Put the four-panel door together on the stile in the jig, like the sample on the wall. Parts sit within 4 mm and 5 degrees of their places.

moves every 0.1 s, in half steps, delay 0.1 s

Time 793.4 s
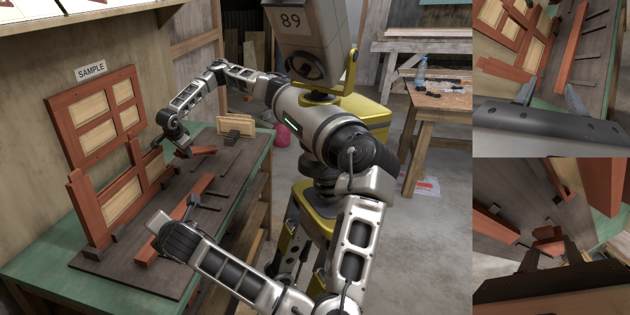C531 R442642514509589544432473568045e483572542 L447628392456550575563576486054e534620324

R470424507477538550500
R468424508476540548500
R467422509476540548500
R467420511479540549500
R467420511479540549500
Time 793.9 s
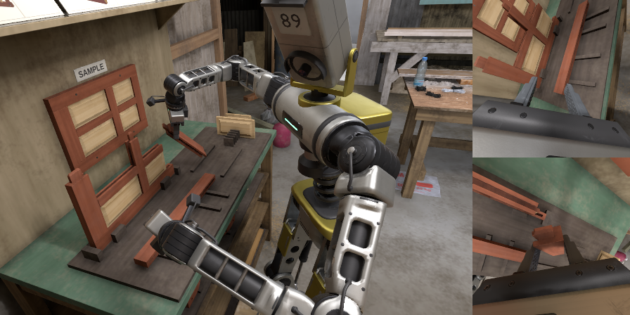C531 R434621516477594525478470593045e499573552 L447628392456550575563576486054e534620324

R467420511479538549500
R470424511480536547500
R474428510480534542500
R479442507483528534500
R484456507488520527500
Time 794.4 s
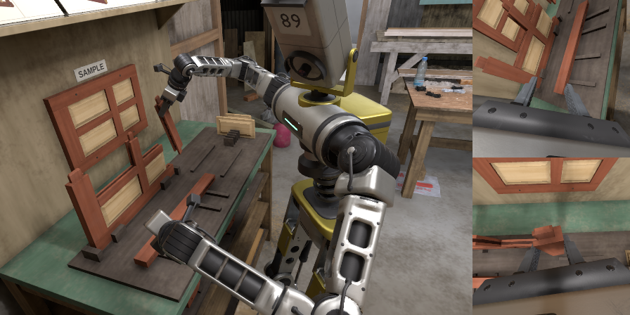C531 R426600519445581521522490597045e506575555 L447628392456550575563576486054e534620324

R490472507492514517500
R495484502495508509500
hold
hold
hold
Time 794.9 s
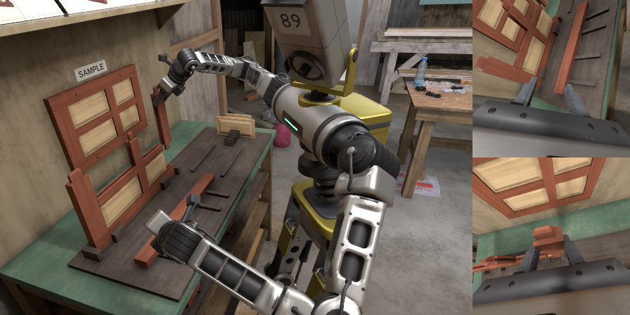C531 R423593520436573523534501594045e507575556 L447628392456550575563576486054e534620324

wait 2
R500498496501498502500
R499498494
R498498490503498501500
R497498484
R496500482
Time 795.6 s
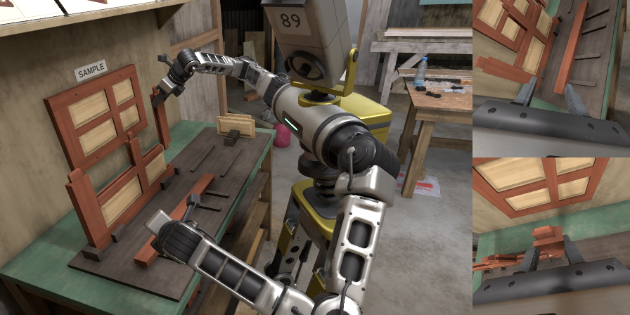C531 R423593518435573523533500594045e506575555 L447628392456550574563576486054e534620324

R495504485
R496510491
R498516495
R500526496
R501534497
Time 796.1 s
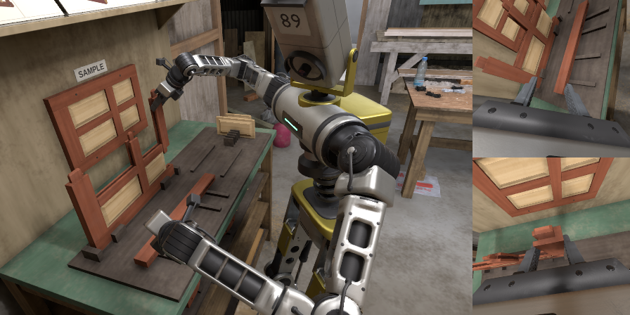C531 R422595515435573523533500594045e504574554 L447628392456550574563576486054e534620324

R500542500
R500546500
R500542500
R500536500
R502530499
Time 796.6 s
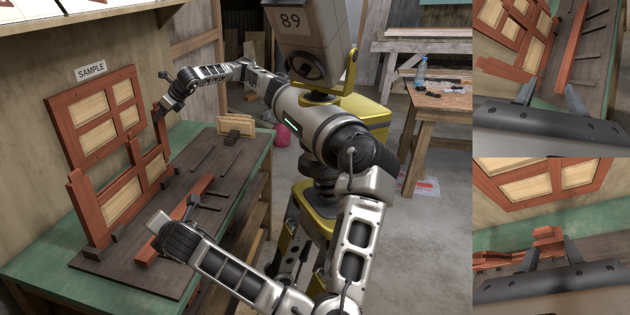C531 R421608515435573523533500594045e506576555 L447628392456550574563576486054e534620324

R502524499
R500520500
R500522500
R500524500
R500524500
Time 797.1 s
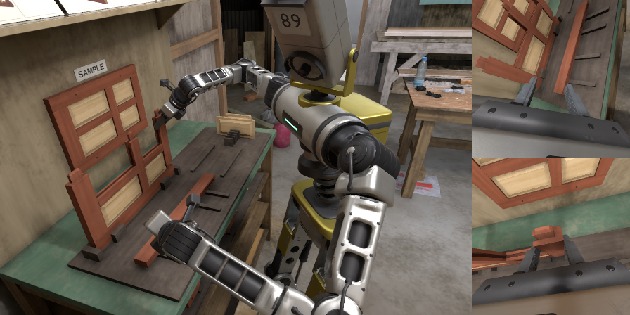C531 R422614515435573523533500594045e506577555 L447628392456550575563576486054e534620324

R500518500
R500512500
hold
R502502499
hold
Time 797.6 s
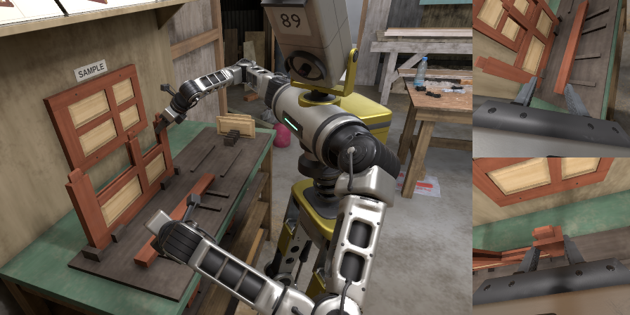C531 R421617515435573523533500594045e507577555 L447628392456550575563576486054e534620324

hold
hold
R501502502499500498520 L504504500496502502500
R501500502 L509508500491504504500
R504494498 L517516499481510511500
R511486495 L526526499471516518500
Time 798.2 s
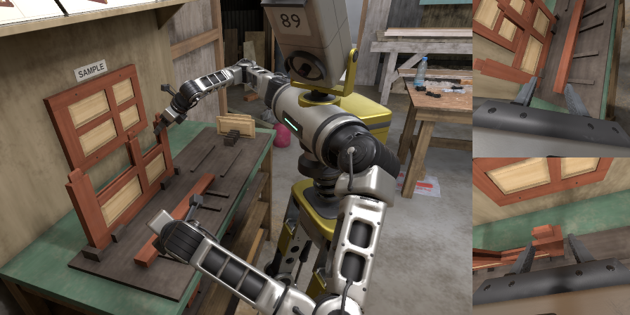C531 R422617515435573523533500594065e507577556 L448629392457553573561577480054e535620323

R524472491 L535536499461522525500
R537460490501500502480 L541542499453526528500
R546460494500500500500 L545546497448528530500
R551468505499500498470 L546546499448530530500
R554488532 L543544498450530530500
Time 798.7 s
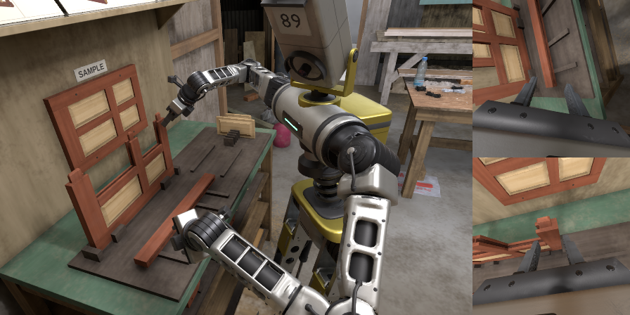C531 R431609513435573522533500594032e510578557 L459640392456569557531571437054e539617320

R559512561500500496500 L539540498453526528500
R562530584499500494500e621546509 L530530499462520524500
R567540595498500495500 L524522500473516517500
R566544597498500495500 L515516500483510510500
R567544599498502492500e628534472 L508508498489506505500
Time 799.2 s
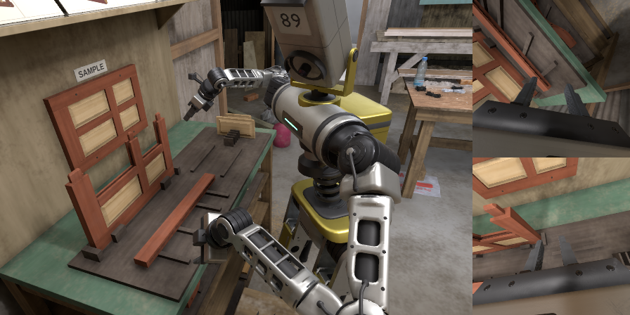C531 R448615533438576521533500594030e538588559 L467649392450576541502548412054e544617318

R568542601498502492500e610526463 L502504499
R568542601498500495500e599518457
R568542601498500495500e584510457 L500500500
R566542597499500494500e564508462
R559538585500500496500
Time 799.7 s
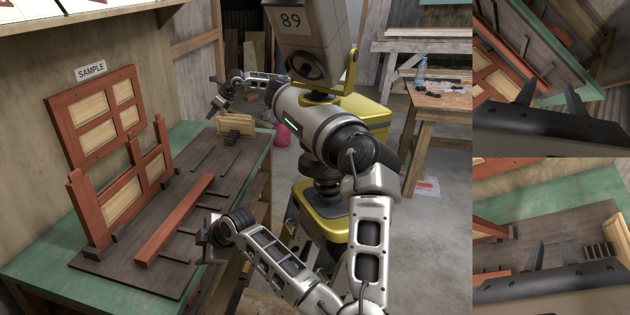C531 R467626561443580520533500594030e568594548 L468649391449577539500545411054e544617318

R551532573500500496500e538470483
R550532572498500495500e530410497
R555534582498500495500e515392504
R561536591500502496500e504434500
R561536591500502496500e502486499
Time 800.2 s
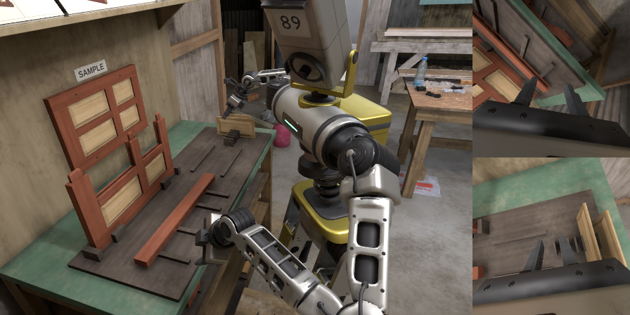C531 R484637585447583519534500594030e577577545 L468649391449577539500545411054e544617317

R556534580499500494500e500514500
R544528563
R532522545498500496500
R519512527
R508506514
